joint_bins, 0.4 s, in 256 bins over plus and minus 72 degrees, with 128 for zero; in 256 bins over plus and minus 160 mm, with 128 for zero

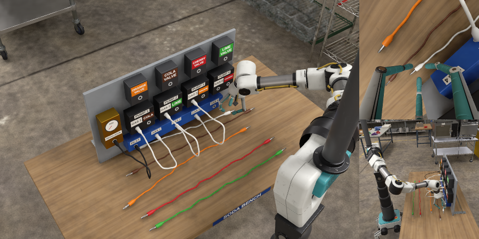R joints 46 61 -69 93 55 -62 36, 599 -452 51, 26 -6 -96, 97 1 26, 40, tips 0 -27 200, 23 13 199, -23 13 199. Torso joints 468. Base. Camera -214 737 1492, 47 -50 -73, -73 -68 -1

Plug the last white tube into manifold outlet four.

128 128 128 127 128 129 129 56 128 130 128 127 127 128 129 128 128 128 128 128 128
